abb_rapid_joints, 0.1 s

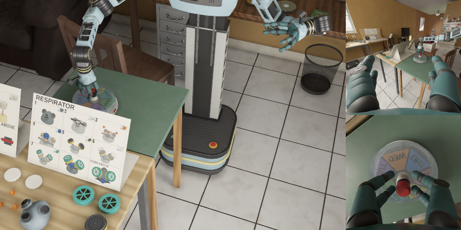R joints 43 51 -48 72 63 -83 133, 513 -403 98, 0 0 -100, -53 -85 0, 33, tips 19 -25 131, 19 24 130, -19 25 131, -19 -25 131. L joints -25 18 67 126 127 -96 33, 290 349 397, 58 -81 -7, -81 -58 -2, 112, tips 19 66 131, 19 -66 131, -19 -66 131, -19 66 131. Torso joints 763. Base. Camera 1819 370 1451, -67 -20 -71, -28 96 0
T_ROB_R: MoveAbsJ [42.7,51.2,-47.5,71.6,63.2,-83.4,132.9], vmax, fine, tool0;
T_ROB_R: g_MoveTo 32.5;
T_ROB_R: Set_thumb [18.5,-25.0,130.6];
T_ROB_R: Set_index [18.6,23.7,130.2];
T_ROB_R: Set_middle [-18.6,25.2,130.6];
T_ROB_R: Set_ring [-18.6,-25.4,130.8];
T_ROB_L: MoveAbsJ [-25.4,17.7,66.7,125.6,127.1,-96.4,33.1], vmax, fine, tool0;
T_ROB_L: g_MoveTo 111.7;
T_ROB_L: Set_thumb [18.6,66.1,131.0];
T_ROB_L: Set_index [18.6,-66.2,131.0];
T_ROB_L: Set_middle [-18.6,-66.2,131.0];
T_ROB_L: Set_ring [-18.6,66.2,131.0];
Set_torso [763.3];
Set_base [0.0,0.0,0.0];

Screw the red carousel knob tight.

T_ROB_R: MoveAbsJ [45.6,51.4,-52.5,72.1,65.2,-82.3,97.1], vmax, fine, tool0;
T_ROB_R: g_MoveTo 37.8;
T_ROB_R: Set_thumb [18.5,-26.3,130.7];
T_ROB_R: Set_index [18.6,26.5,130.4];
T_ROB_R: Set_middle [-18.6,27.9,131.0];
T_ROB_R: Set_ring [-18.6,-28.0,131.2];
Set_base [-0.1,-0.1,0.0];
